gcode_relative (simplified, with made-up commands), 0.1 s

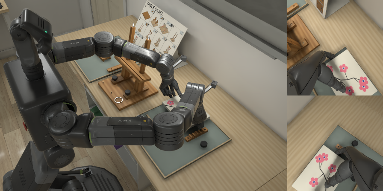R 586 -228 948, 17 63 -76, 12 -78 -62, 96, tips 15 -10 124, 24 103 125, 6 104 125, -10 40 66, -21 39 59. L 588 -100 950, 16 -63 -76, -13 -78 61, 96, tips 15 11 124, 24 -105 125, 7 -106 125, -10 -40 66, -22 -39 60. Base. Camera -51 -811 1887, 37 61 -70, 85 -53 0

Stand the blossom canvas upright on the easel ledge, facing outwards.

T1 G91 G1 X-1.5 Y0.0 Z12.3 A0.0 B0.0 C0.0 S84.7
T2 G91 G1 X-1.7 Y-0.1 Z12.7 A0.0 B0.0 C0.0 S86.0
